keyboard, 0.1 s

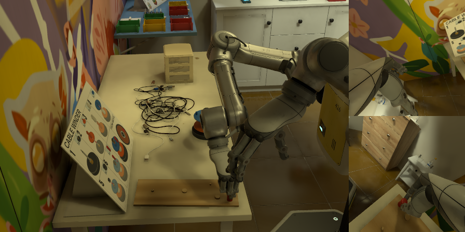R 144 797 887, 0 100 -1, 27 0 -96, 4, tips 16 36 134, 17 65 135, 7 48 74, -11 44 65. L 155 470 616, -1 100 0, 90 0 43, 104, tips 9 10 133, 25 -112 135, 6 -113 135, -11 -113 131. Base. Camera 838, -2 50 86, 100 3 0

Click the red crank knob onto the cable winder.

R> r4 x4
